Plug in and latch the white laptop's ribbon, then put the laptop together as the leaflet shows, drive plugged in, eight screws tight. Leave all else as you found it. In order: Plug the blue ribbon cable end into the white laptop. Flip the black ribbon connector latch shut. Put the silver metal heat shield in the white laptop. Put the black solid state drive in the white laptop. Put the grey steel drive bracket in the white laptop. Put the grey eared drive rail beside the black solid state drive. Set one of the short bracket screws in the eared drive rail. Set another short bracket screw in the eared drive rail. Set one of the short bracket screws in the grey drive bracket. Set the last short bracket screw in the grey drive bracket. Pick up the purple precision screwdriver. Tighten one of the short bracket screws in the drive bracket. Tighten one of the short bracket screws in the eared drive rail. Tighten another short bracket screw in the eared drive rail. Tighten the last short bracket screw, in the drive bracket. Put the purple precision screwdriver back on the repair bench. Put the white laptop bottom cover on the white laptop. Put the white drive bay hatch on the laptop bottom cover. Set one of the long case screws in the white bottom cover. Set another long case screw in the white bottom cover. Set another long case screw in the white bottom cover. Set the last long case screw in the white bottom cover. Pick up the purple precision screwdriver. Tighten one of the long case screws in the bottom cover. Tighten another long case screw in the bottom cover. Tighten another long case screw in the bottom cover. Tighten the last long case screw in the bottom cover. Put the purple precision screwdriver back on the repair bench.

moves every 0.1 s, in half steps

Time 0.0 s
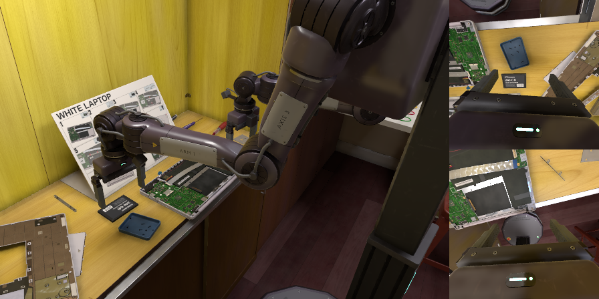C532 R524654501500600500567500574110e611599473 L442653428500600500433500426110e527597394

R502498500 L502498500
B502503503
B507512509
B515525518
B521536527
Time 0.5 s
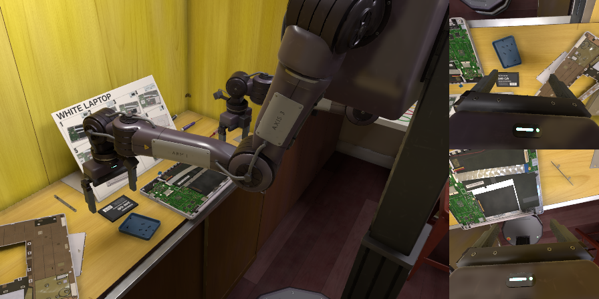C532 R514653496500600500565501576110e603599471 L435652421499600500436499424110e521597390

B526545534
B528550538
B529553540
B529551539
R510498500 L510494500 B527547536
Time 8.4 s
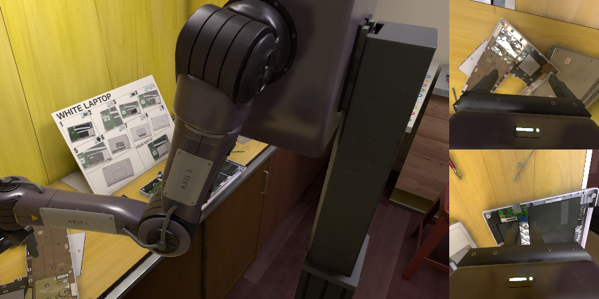C532 R496682518500600500577500436021e552607451 L396661370500600500453500412110e486605357

hold
R502500500500500500497
hold
R502500500500500500497
hold
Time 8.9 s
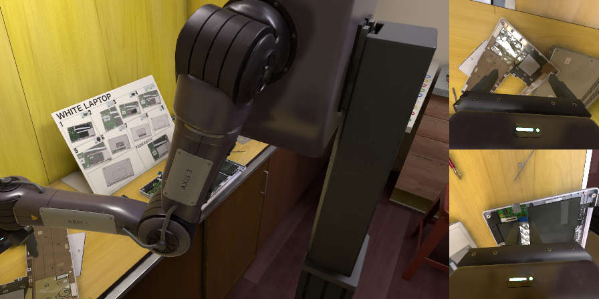C532 R496682518500600500577500436019e552607451 L396661370500600500453500412110e486605357

hold
R499500494500500500496
R496500491500500500509
R496500493
hold
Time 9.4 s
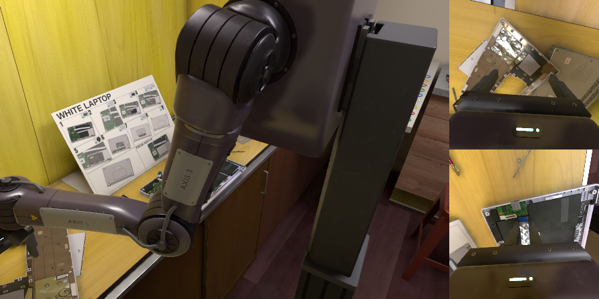C532 R495682516500600500577500436018e552607451 L396661370500600500453500412110e486605357

hold
hold
hold
hold
hold
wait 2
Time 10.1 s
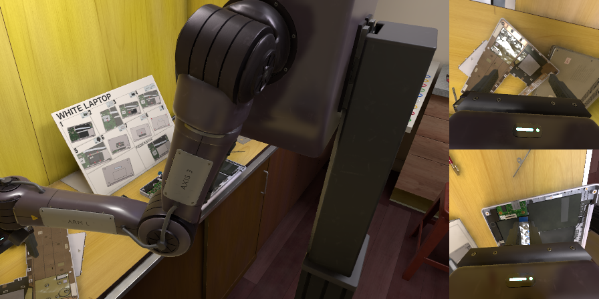C532 R495682516500600500577500436019e552607451 L396661370500600500453500412110e486605357

R495500503500494500500
R490498508500490500500
R486498511500490500500
R486498511500490500500
R488498509500490500500
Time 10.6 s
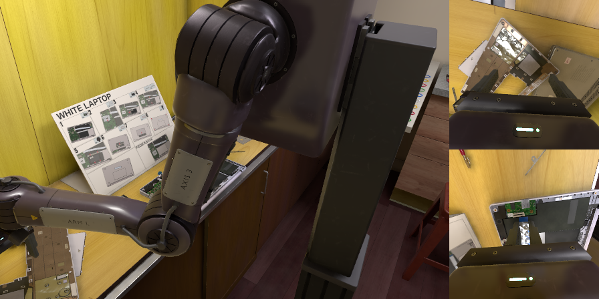C532 R491682519501600500582499443019e550607454 L396661370500600500453500412110e486605357

R489498506500492502500
R495498503
R500498500500498500500
hold
hold
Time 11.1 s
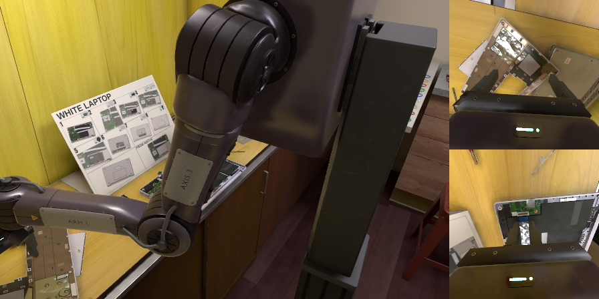C532 R490682519500600500584500446019e549607455 L396661370500600500453500412110e486605357

R502500502
R505500505
R506498507
R505498505
R505500503
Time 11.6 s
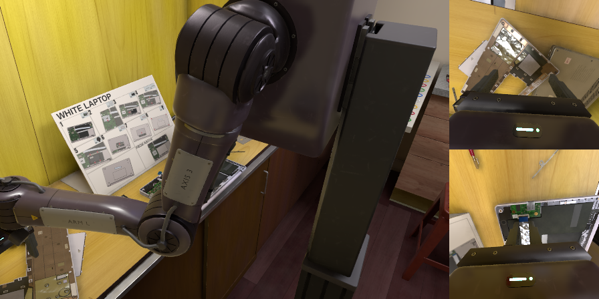C532 R491682521500600500584500446019e549607455 L396661370500600500453500412110e486605357

R505500503
hold
R502500502
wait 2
R502500500500500500510
R502500500500500500505
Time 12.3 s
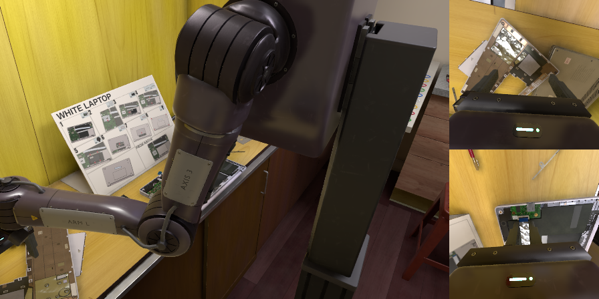C532 R491682521500600500584500446019e548607456 L396661370500600500453500412110e486605357

hold
hold
hold
hold
R502496500
R502488500
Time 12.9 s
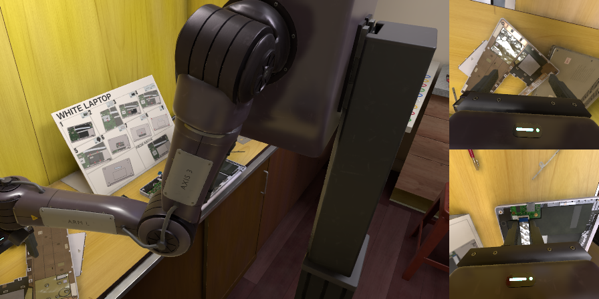C532 R491682521500600500584500446024e549607456 L396661370500600500453500412110e486605357

R502482500
R502484500
R502490500
hold
R502498500
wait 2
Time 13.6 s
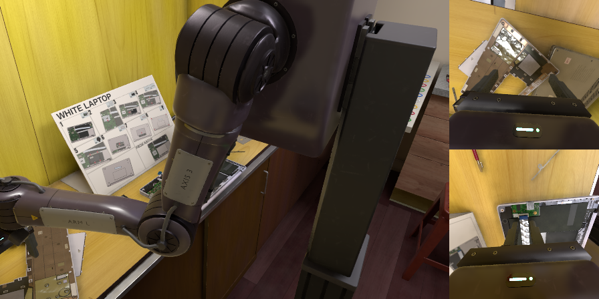C532 R491679521500600500584500446024e550607456 L396661370500600500453500412110e486605357

hold
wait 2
R509500512500500500497
R518500525
R521500530
R520502528
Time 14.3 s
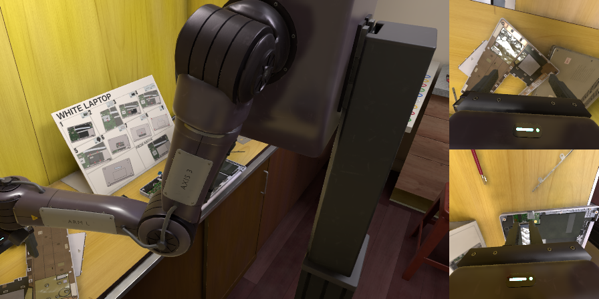C532 R494679525501600500584499446021e549607457 L396661370500600500453500412110e486605357

R514506517500500502497
R505510503
R496508493500500500497
R494502489
R496502489500500500497
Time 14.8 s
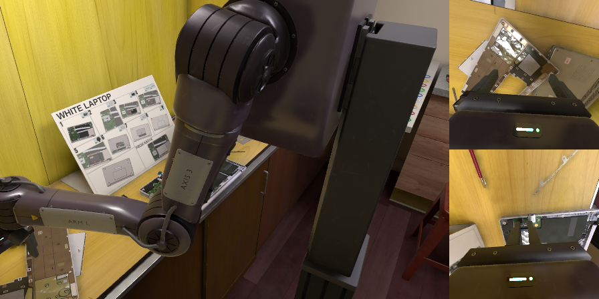C532 R494681526500600500584500446012e548607458 L396661370500600500453500412110e486605357

R498506490
R499504496500500500497
hold
R500502500500500500497
hold
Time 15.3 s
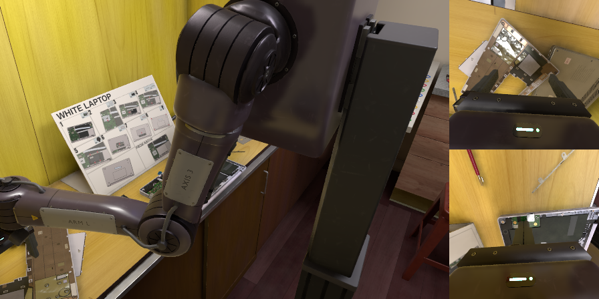C532 R494681526501600500584499446000e548607457 L396661370500600500453500412110e486605357

hold
hold
R502482502500506502540
R508466509500516502540
R531460530500542500540
R554464554500568500540
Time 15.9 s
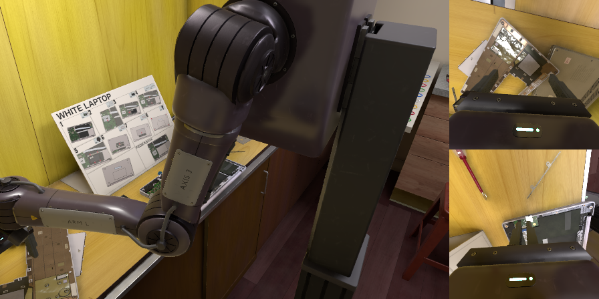C532 R498675530500600500569500428016e549607458 L396661370500600500453500412110e486605357

R565474566500586500540
R566486570500596500540
R566492568500602500540
R563492564502602500538
R566490568502600500500
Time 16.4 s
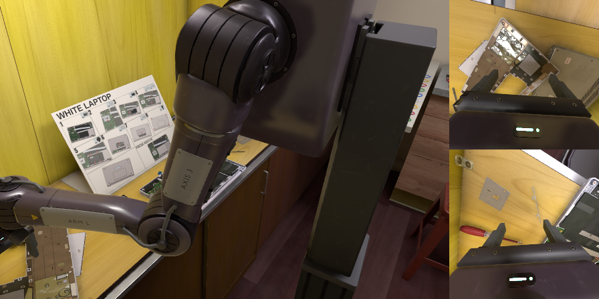C532 R516672549500600500484500401088e544605467 L396661370500600500453500412110e486605357

R566492568500594500500
R560500561500578498500e481478555
R549508549500556498500
R533516528502532500500
R512518510502516500500
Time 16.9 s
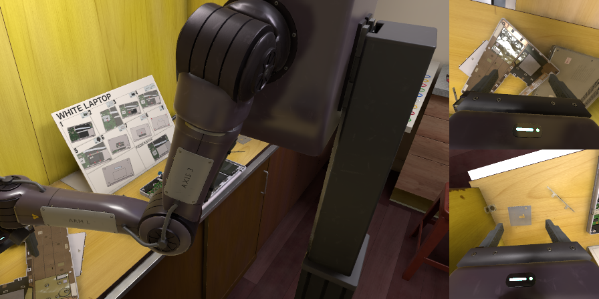C532 R529674562500600500433500425090e539600480 L396660370500600500453500412110e486605357

R502512500
hold
hold
hold
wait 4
R501498496
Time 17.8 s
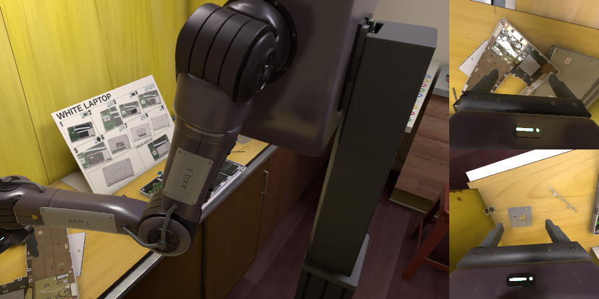C532 R529675562500600500433500426090e538599480 L396661370500600500453500412110e486605357

hold
hold
hold
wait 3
R500514500
R500530500
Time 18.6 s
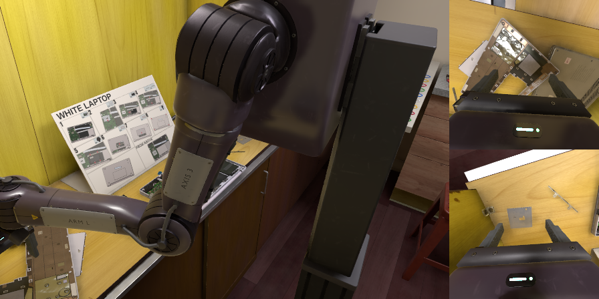C532 R529677562500600500433500426090e538599480 L396661370500600500453500412110e486605357

R500538500
R500536500
R502528498
R502516498
hold
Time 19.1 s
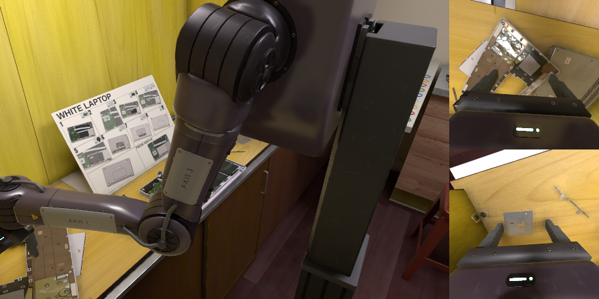C532 R528685562500600500433500426090e536598482 L396661370500600500453500412110e486605357

R502500500
hold
hold
hold
R502498498500500500496
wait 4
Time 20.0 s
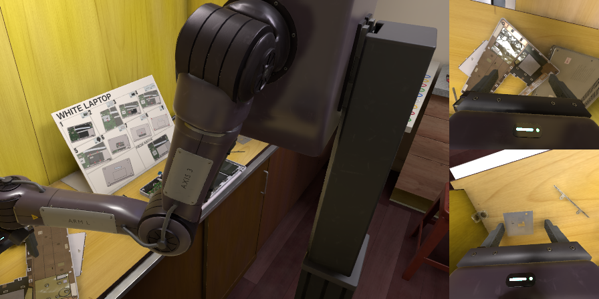C532 R528685562500600500433500426086e536598482 L396661370500600500453500412110e486605357

R502498500500500500496
hold
R500498500500500500496
hold
R502498498500500500496
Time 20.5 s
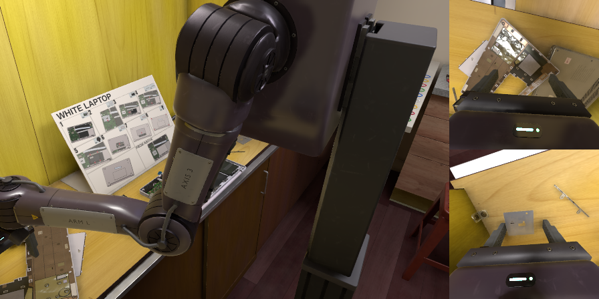C532 R528685562500600500433500426074e536597482 L396661370500600500453500412110e486605357

hold
R502498498500500502496
hold
R502498498500500500496
hold
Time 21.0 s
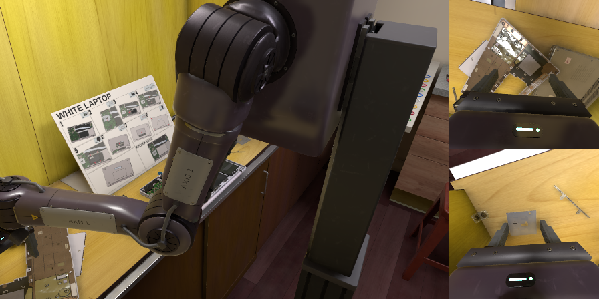C532 R528685562500600500433500426066e536597482 L396661370500600500453500412110e486605357

R500498498500500500496
hold
R500498498500500500496
hold
R502498500500500500496
hold
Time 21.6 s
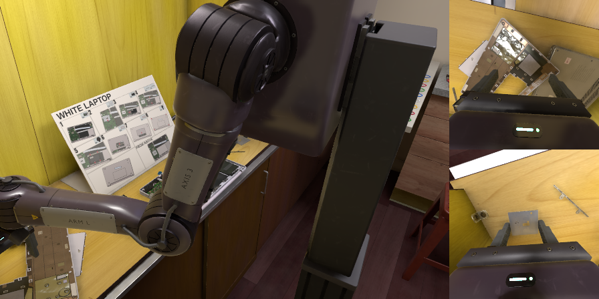C532 R528685562500600499433500426059e536597482 L396661370500600500453500412110e486605357

hold
R502498498
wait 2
R502480498
R499462494502496500500
R488454472500482500500
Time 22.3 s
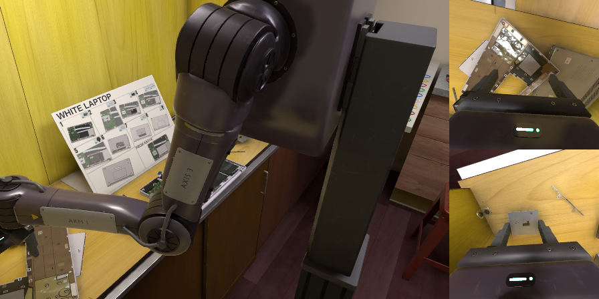C532 R528681562500600500434500425059e536598481 L396661370500600500453500412110e486605357

R474456446500466500500
R463470424500448500500
R454488410498434500500
R453498406498422500500e544524427
R454500408500414500500
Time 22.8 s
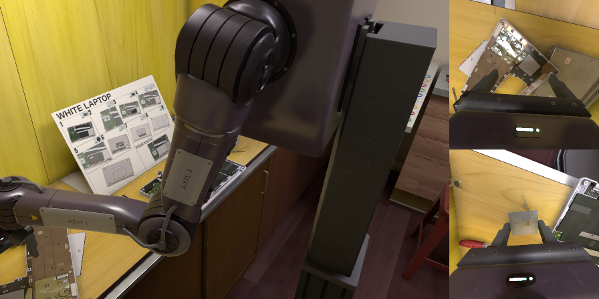C532 R517675539501600500488500401059e545605462 L396661370500600500453500412110e486605357

R456500407500408500500
R454500408498406500500
R455500412498406500500
R457500415498406502500
R460500417498404502500
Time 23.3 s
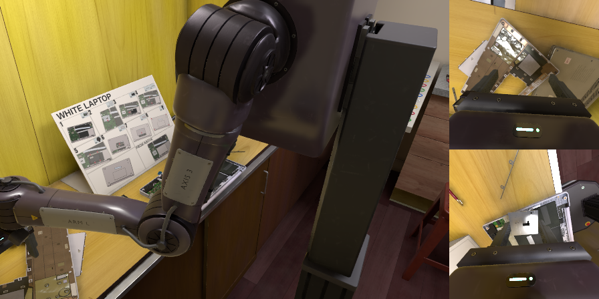C532 R504675515500600500571500429059e558607448 L396661370500600500453500412110e486605357

R458500417500404500500
R458500417500404500500
R458500417498406500500
R457500413498406500500
R457500411500406500500
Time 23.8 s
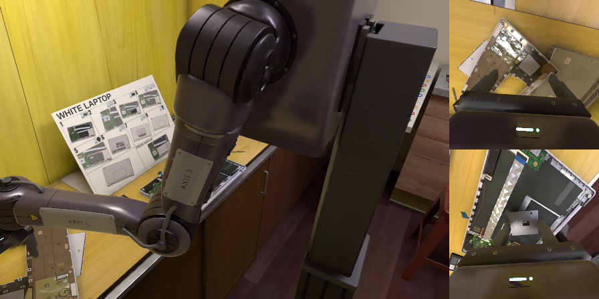C532 R492675492501600500599499513059e567607446 L396661370500600500453500412110e486605357

R454500410500410502500
R454500410498416500500
R457500411498424500500
R457500415498434500500
R464506428498450500500
